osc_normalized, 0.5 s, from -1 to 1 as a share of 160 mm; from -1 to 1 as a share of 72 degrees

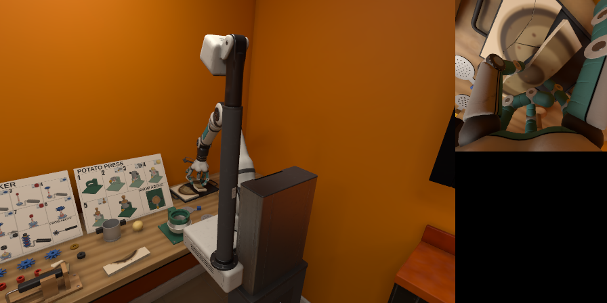R 615 -122 75, 10 11 -99, -23 -96 -13, 49, tips 0 -31 145, 112 -37 129, 19 28 148, -20 27 149, 20 7 93. Base. Camera -554 590 767, 74 -59 -34, -61 -79 5

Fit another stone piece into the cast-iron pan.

[0.182, -0.066, -0.154, 0.042, 0.063, 0.113, 0.56, 0.000, 0.000, 0.000, 0.000, 0.000, 0.000, 0.000, 0.000, 0.000, 0.000, 0.000, 0.000, 0.000, 0.000, 0.000, 0.000, 0.000, 0.000]
